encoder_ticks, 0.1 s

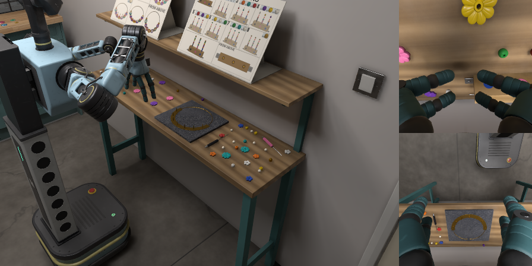R joints 65 110 -28 135 125 -109 -53, 251 -350 1071, 0 0 -100, 0 100 0, 112, tips 19 -66 131, 19 66 131, -19 66 131, -19 -66 131. L joints 41 43 -44 111 -136 90 131, 525 199 844, 39 -3 -92, 8 100 1, 28, tips 19 22 109, 19 -22 109, -19 -22 109, -19 22 109. Torso joints 632. Base. Camera -363 -1364 1706, 55 60 -58, 74 -67 1
2788,3296,1728,3589,3468,805,1440,112,19,-66,131,19,66,131,-19,66,131,-19,-66,131,2511,2543,1543,3308,502,3073,3544,28,19,22,109,19,-22,109,-19,-22,109,-19,22,109,632,0,0,2048

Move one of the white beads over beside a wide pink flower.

2789,3296,1728,3588,3468,806,1439,112,19,-66,131,19,66,131,-19,66,131,-19,-66,131,2565,2438,1499,3248,463,3092,3553,28,19,23,109,19,-21,109,-19,-22,109,-19,22,109,632,0,0,2048
